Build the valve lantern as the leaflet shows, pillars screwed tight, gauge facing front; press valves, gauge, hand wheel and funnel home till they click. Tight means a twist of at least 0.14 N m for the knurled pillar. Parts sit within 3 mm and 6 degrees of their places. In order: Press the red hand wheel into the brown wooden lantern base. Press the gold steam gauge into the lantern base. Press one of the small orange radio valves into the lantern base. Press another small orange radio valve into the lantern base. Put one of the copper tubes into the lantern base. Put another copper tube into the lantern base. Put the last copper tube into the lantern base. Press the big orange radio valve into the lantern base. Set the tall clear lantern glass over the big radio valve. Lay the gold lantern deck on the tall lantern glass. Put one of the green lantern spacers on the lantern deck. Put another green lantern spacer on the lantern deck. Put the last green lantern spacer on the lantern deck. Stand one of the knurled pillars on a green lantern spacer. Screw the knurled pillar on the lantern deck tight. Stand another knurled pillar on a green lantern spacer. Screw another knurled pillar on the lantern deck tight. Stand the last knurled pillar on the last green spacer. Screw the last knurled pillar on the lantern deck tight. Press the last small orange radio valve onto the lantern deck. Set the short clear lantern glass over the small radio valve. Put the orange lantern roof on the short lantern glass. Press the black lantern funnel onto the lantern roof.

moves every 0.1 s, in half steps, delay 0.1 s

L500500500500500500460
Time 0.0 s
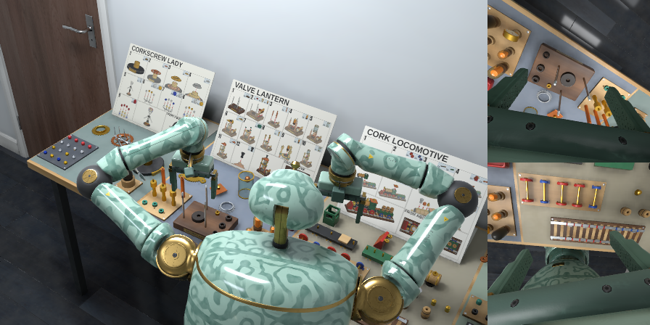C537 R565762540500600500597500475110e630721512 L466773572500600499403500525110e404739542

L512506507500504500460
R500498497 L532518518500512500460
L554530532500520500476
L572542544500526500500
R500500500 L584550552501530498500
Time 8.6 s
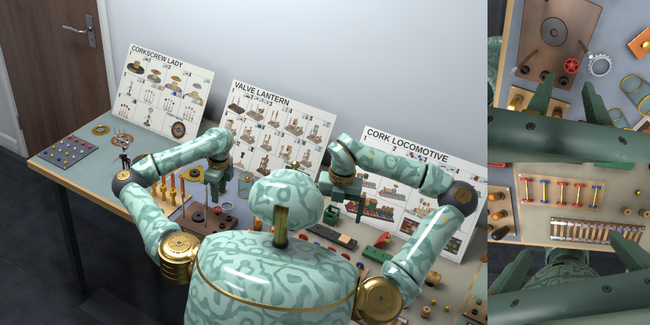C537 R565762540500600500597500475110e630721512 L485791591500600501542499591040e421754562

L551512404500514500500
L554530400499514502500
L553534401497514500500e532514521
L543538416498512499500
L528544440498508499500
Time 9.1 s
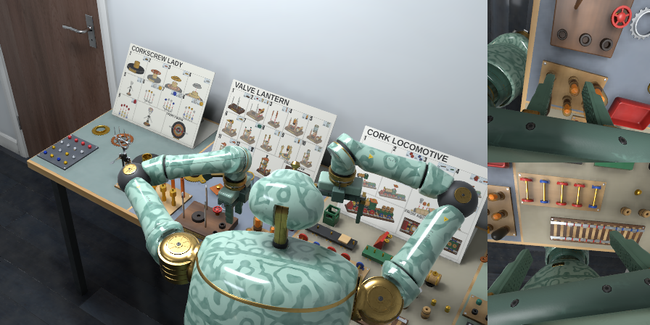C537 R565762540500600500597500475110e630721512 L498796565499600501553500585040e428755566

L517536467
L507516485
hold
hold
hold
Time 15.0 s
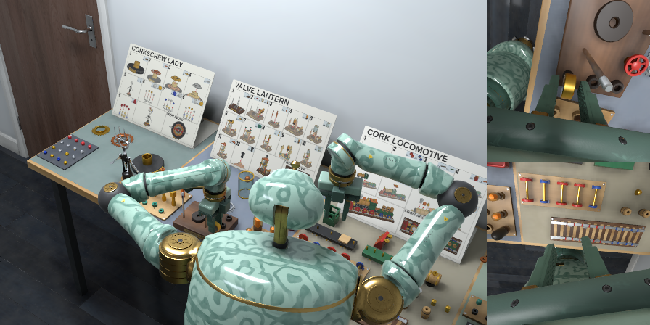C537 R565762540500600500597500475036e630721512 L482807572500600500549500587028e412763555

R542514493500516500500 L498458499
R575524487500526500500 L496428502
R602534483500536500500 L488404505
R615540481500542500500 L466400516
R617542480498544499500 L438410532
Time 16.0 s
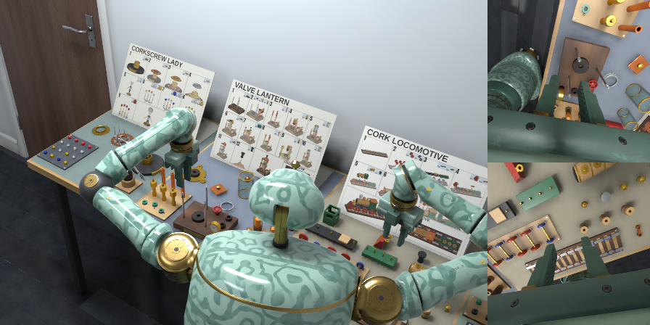C537 R606777533499600499571500429036e654738482 L452771588501600499550500587028e403743543

R500498500501500498500 L391456553e495464478
L394456553e505460488
L394456553500500503500e513462497
L395458551e521466509
L398460551e531468523
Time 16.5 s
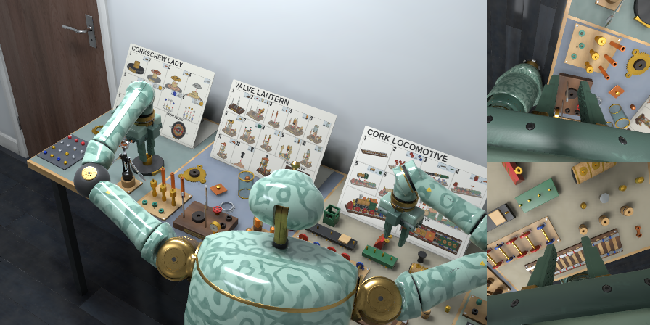C537 R606777533500600500571500429036e654738482 L424759604501600499550500587028e405733540

L412464544
L429472532500500503500
L455482520
L480492509
hold
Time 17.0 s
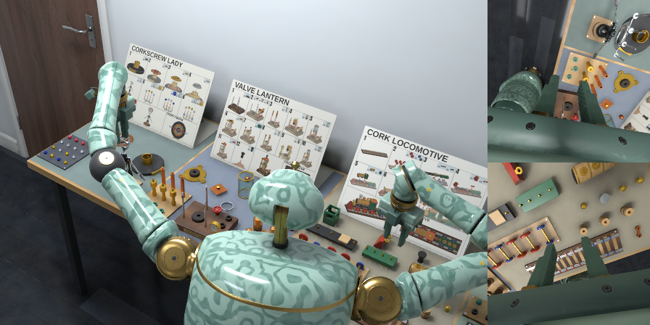C537 R606777534500600500571500429036e654738482 L408752612501600499550500587028e413728547

hold
hold
hold
hold
B500503499
B501510497
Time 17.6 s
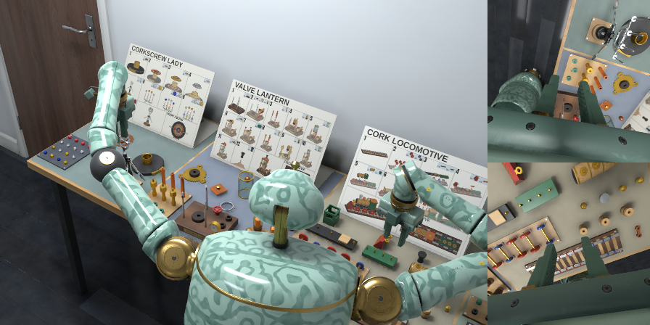C537 R606777533500600500571500429036e654738482 L408752612500600500550500587028e412729547

B502517495
B503523493
B504529490
B504535488
B505541487
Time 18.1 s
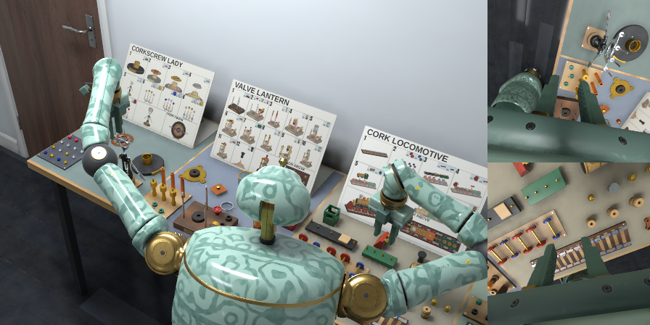C537 R597777535500600500569500427036e641738483 L401752620500600500552500585028e402729556

B506546485
B506551484
B506555482
B507558481
B508561480
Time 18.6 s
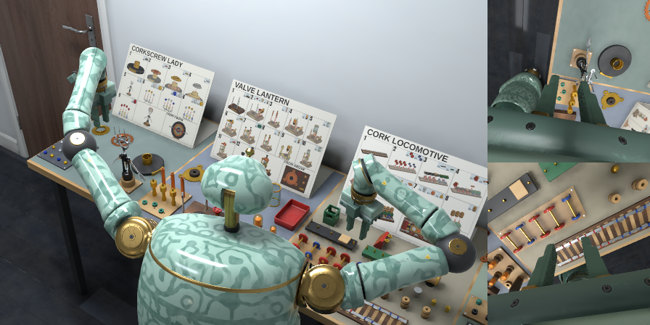C537 R576777541500600500564500423036e616738486 L386752637500600500557500582028e383729574

B508564480
B508565479
B509566479
B509566479
B508565479
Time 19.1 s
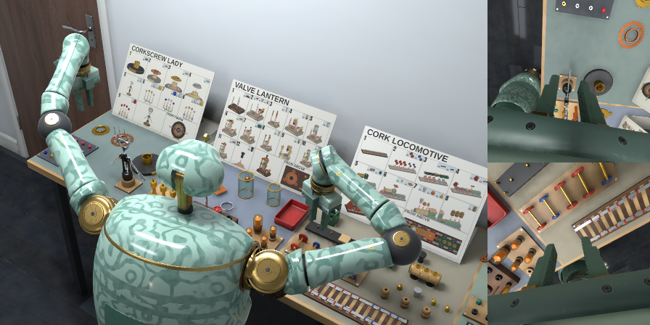C537 R550777550500600500558500418036e585738492 L368752661500600500564500577028e360729599

B508564479
L500498497 B508562480
B507559481
B507555482
B506551484
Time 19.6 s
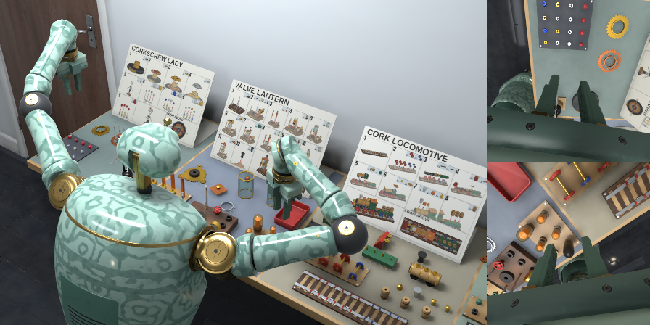C537 R525777561500600500551500414036e557738500 L353753686500600500569500572028e340729623

B506547485
B505543486
B504537488
B504531490
B503524492
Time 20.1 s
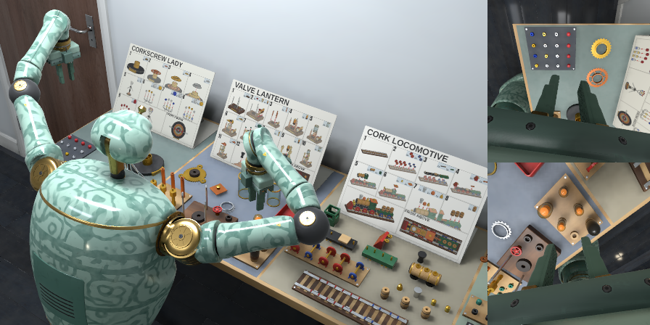C537 R509777569500600500546500411036e539738506 L343753703500600500573500568028e328729640

B502517495
B501511497
hold
hold
hold
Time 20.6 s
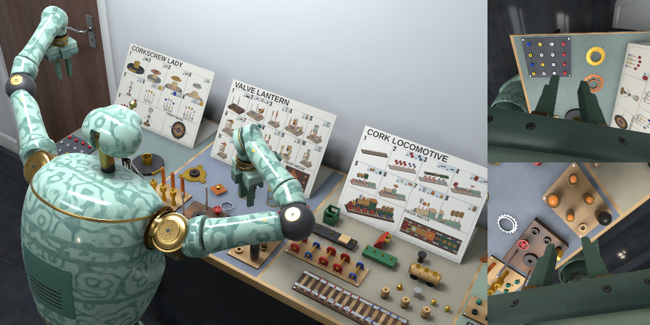C537 R504777572500600500545500411036e534738508 L341752708500600500574500567028e325729644

hold
hold
hold
hold
R501524498
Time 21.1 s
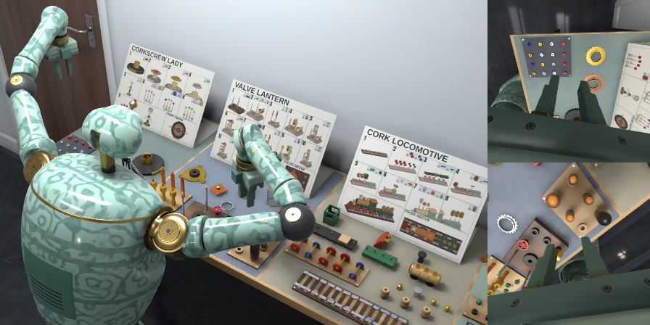C537 R505777571500600500545500411036e535738507 L341752708500600500574500567028e326729644

R504552498
R508574496
R508586496
R507578498
R505560497
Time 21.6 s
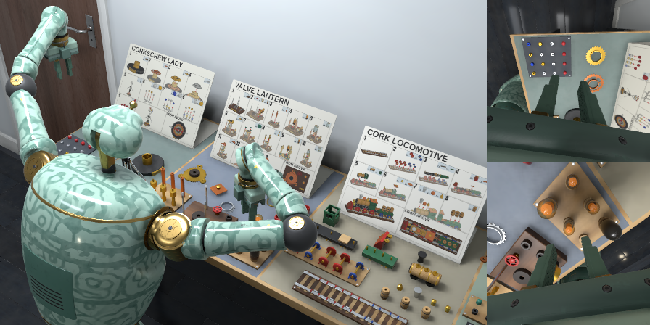C537 R507797571500600500545500411036e536747506 L341752708500600500574500567028e326729644

R503532497
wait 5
R498498499
hold
hold
R500518500
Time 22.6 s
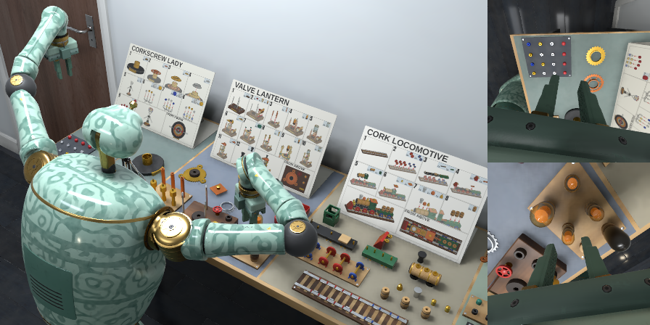C537 R507801571500600500545500411036e537749505 L341752708500600500574500567028e326729644

R500538500
R500544500
R501540498
R500524497
R498506499
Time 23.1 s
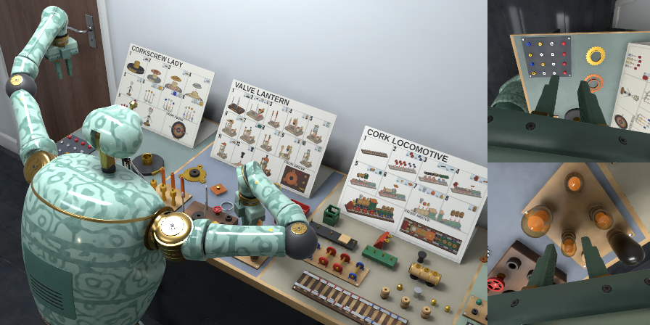C537 R507810571500600500545500411036e537753505 L341752708500600500574500567028e326729644

hold
hold
R500500500500500500464
hold
hold
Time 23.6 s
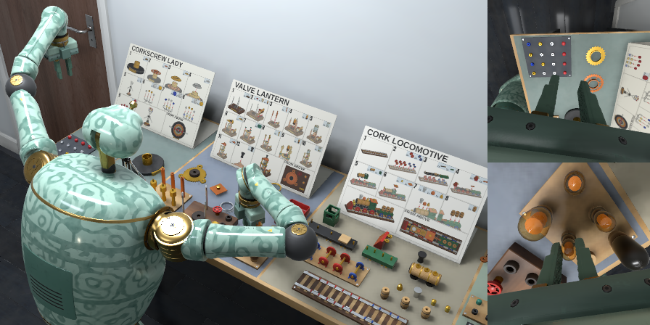C537 R507811571500600500545500411019e537753505 L341752708500600500574500567028e326729644

hold
R500494497
R500468497
R496440502
R481426510
R461428519
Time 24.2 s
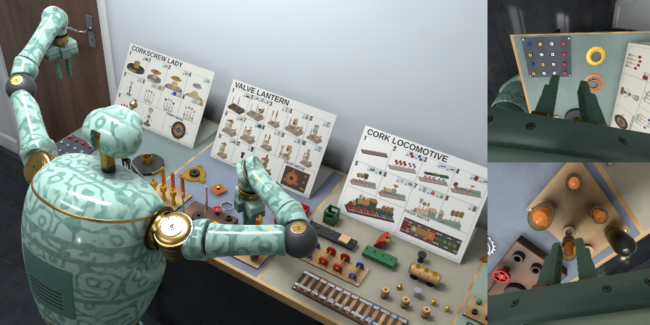C537 R505800572500600500545500411019e537749507 L341752707500600500574500567028e326729644

R428460537e495462579
R405496549
R419526542
R448544525
R477532509
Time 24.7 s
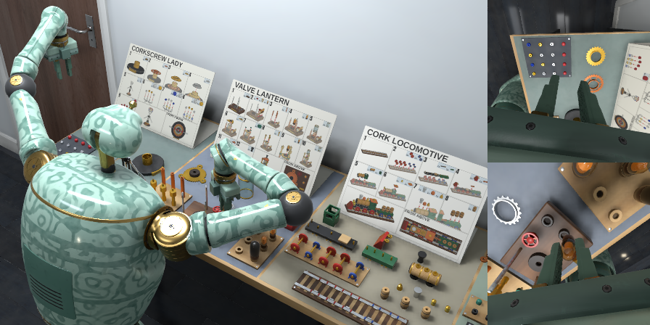C537 R487800582501600499545499411019e535745529 L341753708500600500574500567028e325729644

hold
hold
hold
hold
hold
R501508498
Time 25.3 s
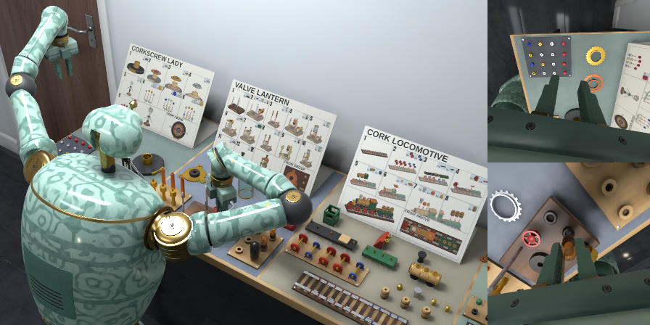C537 R486801582500600500545500411019e535746529 L341752708500600500574500567028e325729644

R503516500
R502518501
R500514500
R498514499
R500518500
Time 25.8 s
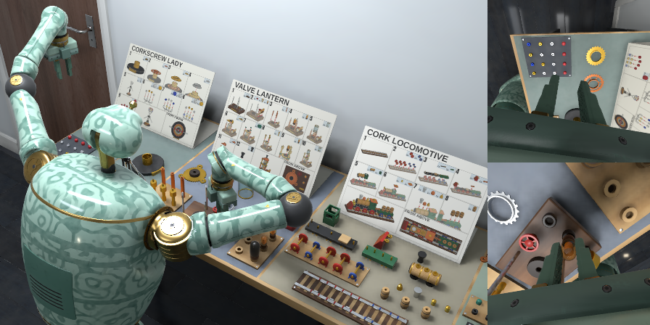C537 R486805582500600500545500411019e535748530 L341752707500600500574500567028e325729644

R500522500
R500526500
hold
hold
hold
R501510498
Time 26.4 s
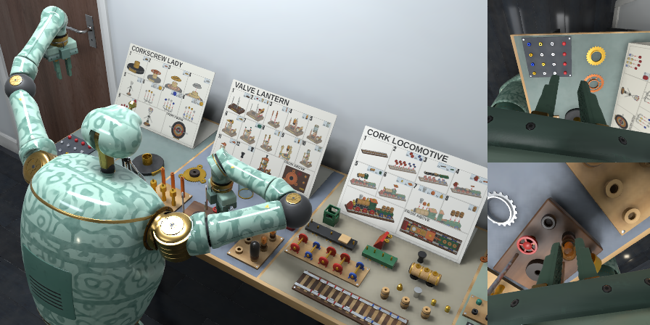C537 R486806582500600500545500411019e535748530 L341752707500600500574500567028e325729644

R501502498
R500498500
R500496500
hold
hold
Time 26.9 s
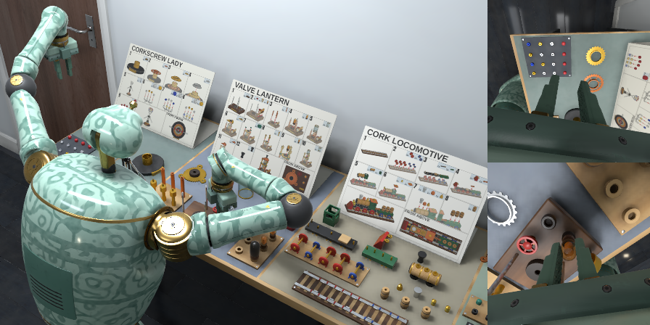C537 R486806582500600500545500411019e536748530 L341752708500600500574500567028e325729644

R500496500501500498516
hold
hold
hold
R500488497
R500464497
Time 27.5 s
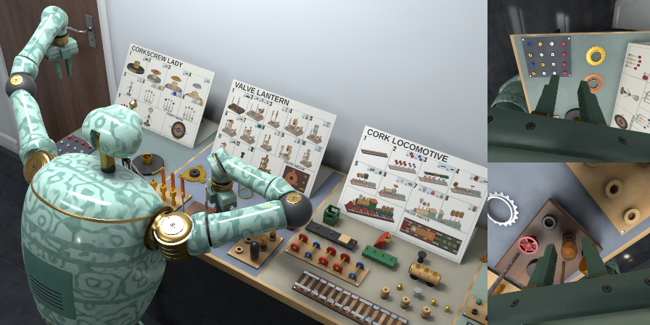C537 R486805583500600500545500411035e535748530 L341752708500600500574500567028e325729644

R507442495
R519424490
R542432475
R573462456
R593488444
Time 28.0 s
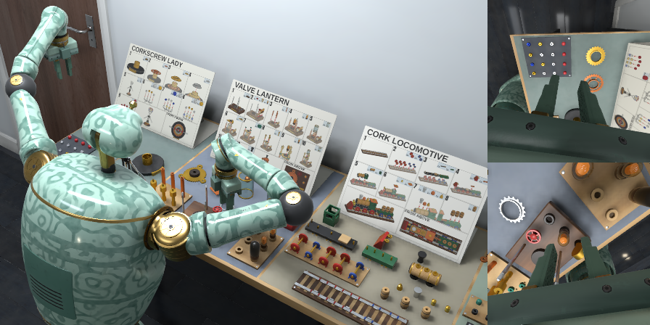C537 R493789578500600501545500411035e536742517 L341752708500600500574500567028e325729644

R598500441
R590514447
R578534453
R556550466
R528556482
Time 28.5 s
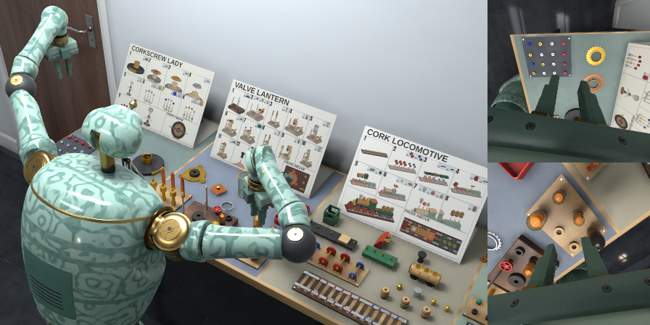C537 R517794565500600501545501411035e534750494 L341752708500600500574500567028e325729644

R509542492
R501518498
R498504499
hold
hold
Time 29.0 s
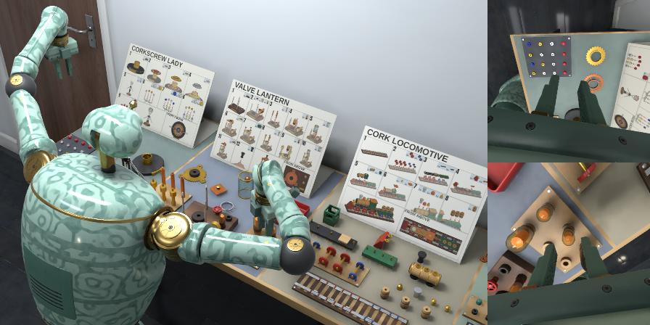C537 R519801563500600500545500411035e534752493 L341752708500600500574500567028e325729644

R500520500
R500538500
R501544498
R500540500
R498524499
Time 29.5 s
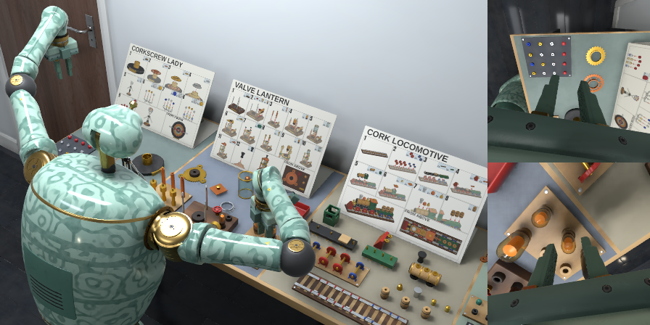C537 R519809563500600500545500411035e535755493 L341752708500600500574500567028e325729644

hold
hold
hold
R500500500502500501464
hold
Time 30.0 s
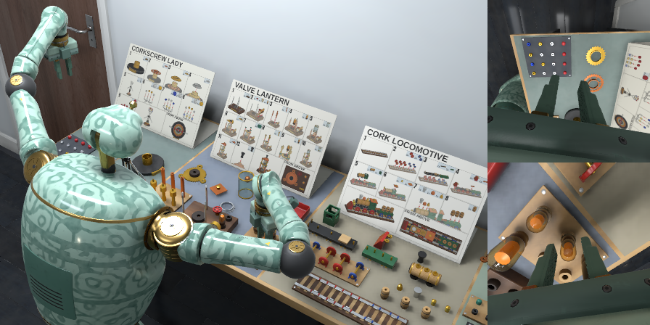C537 R519811563500600500545500411033e535755492 L341752708500600500574500567028e325729644

hold
hold
R498484499
R498458499
R487440513
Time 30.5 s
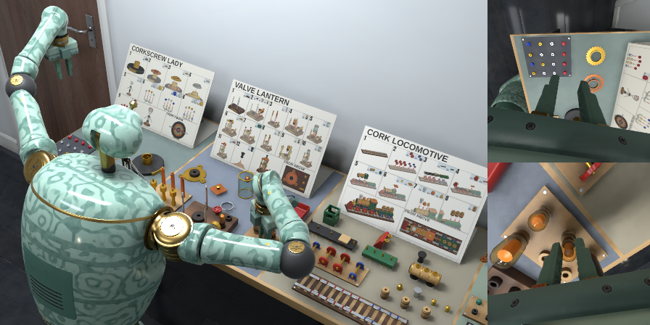C537 R519807563500600501545501411019e534754492 L341752708500600500574500567028e325729644

R464436535e509460552
R440450560
R422476578
R413494584
R412500585
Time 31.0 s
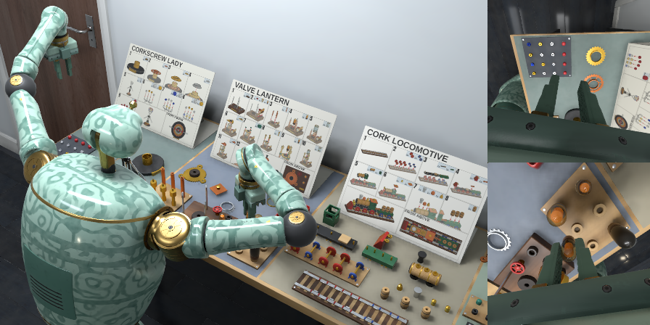C537 R502796580501600500545499411019e536744517 L341752708500600500574500567028e325729644

R427510569502502501500
R456528541
R480530518
R493516505
hold
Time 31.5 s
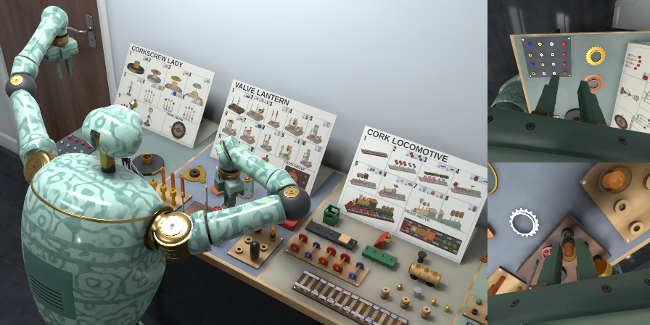C537 R491801591500600500544500410019e534745533 L341752708500600500574500567028e326729644

hold
hold
R500508500
R499514502
R500516500
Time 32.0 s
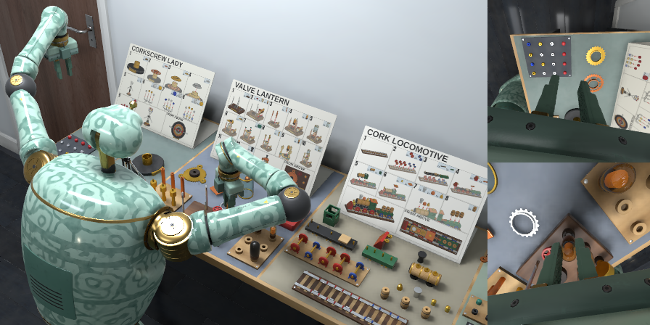C537 R491803591500600500544500410019e534746533 L341752708500600500574500567028e325729644

R498514499
R498514499
R500518500
R500522500
R500524500
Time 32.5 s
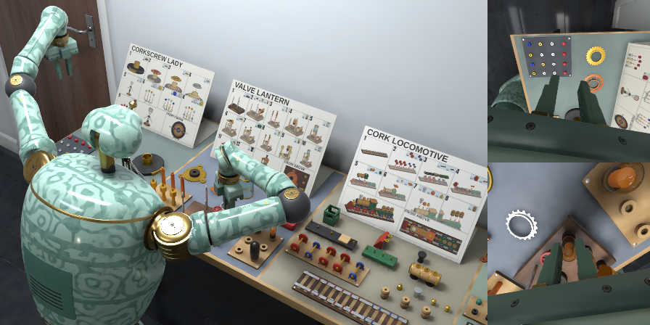C537 R491806591500600500544500410019e535748533 L341752707500600500574500567028e325729644

R500518500
hold
hold
R500508500
R500502500
R500498500
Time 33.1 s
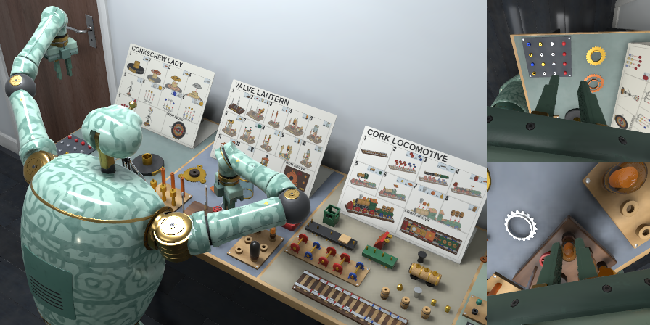C537 R491806591500600500544500410019e535748534 L341753708500600500574500567028e325729644

R500496500
hold
hold
R500496500500500500511
hold
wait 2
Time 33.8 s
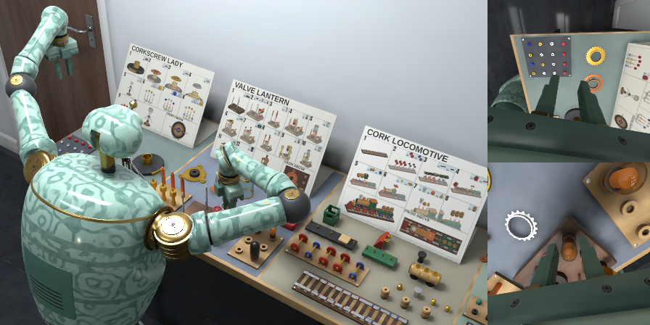C537 R491806591500600500544500410030e535748534 L341752708500600500574500567028e325729644

R498484499
R498456499
R489428507500502500500
R473406520500506500500
R451408537500510500500
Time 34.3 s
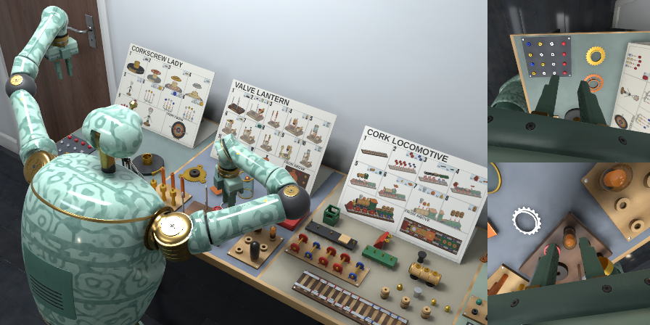C537 R489794593500600500543500410030e532740536 L341752707500600500574500567028e325729644

R424428557500516500500
R407460571500520500500
R401490576500522500500
R401518576500522500500
R405542572502520501500
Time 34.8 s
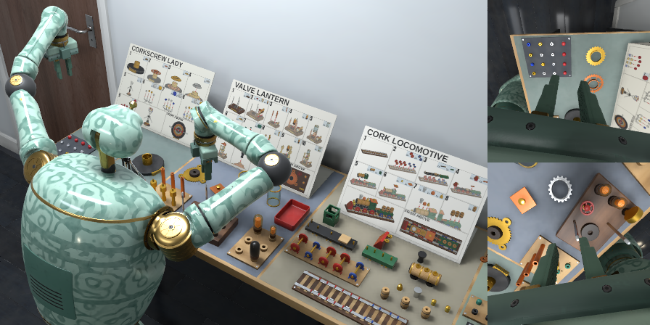C537 R467782610500600499527499404030e516734562 L341752708500600500574500567028e325729644

R420554559502518501500
R444556542503512500500
R468542523503506500500
R488520508
hold
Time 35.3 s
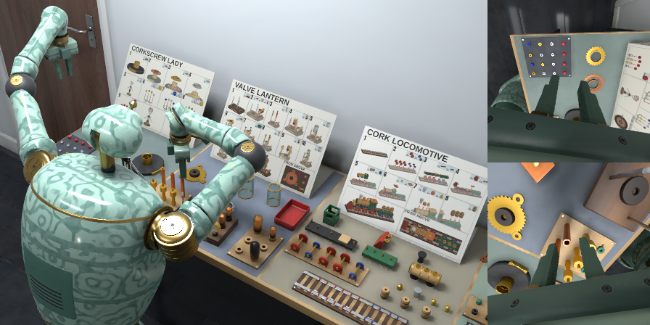C537 R451794622500600499516499401030e505740575 L341752708500600500574500567028e326729644

R500500500
hold
R498514499
R498536499
R498550499
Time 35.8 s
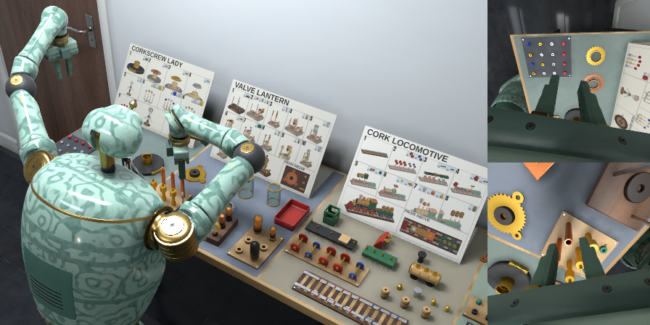C537 R451796623500600500516500401030e506743575 L341752708500600500574500567028e325729644

R498554499
R498542499
hold
hold
R501498498
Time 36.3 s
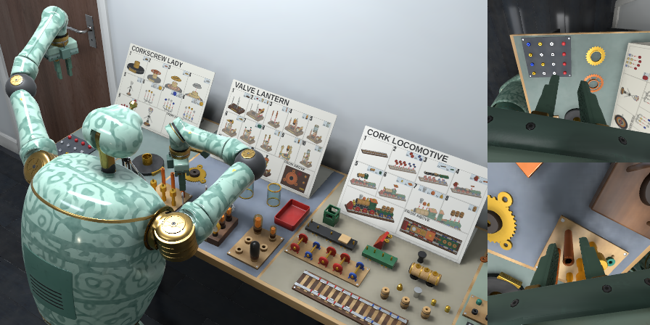C537 R451806623500600500516500401030e506748576 L341752708500600500574500567028e325729644

hold
hold
R498500499502500501469
hold
hold
hold
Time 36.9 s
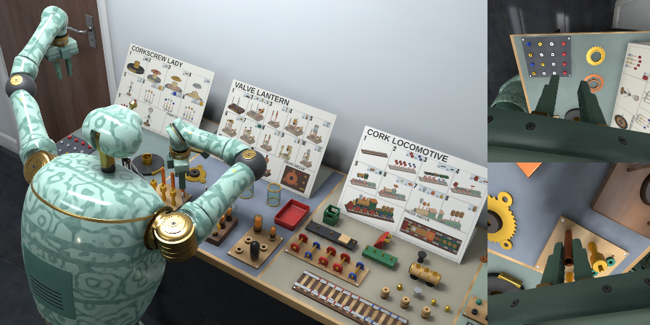C537 R451806623500600501516501401012e507748576 L341752708500600500574500567028e325729644

R500494500
R500468500
R501438496500502500500
R509414479498506499500
R523400459498508499500
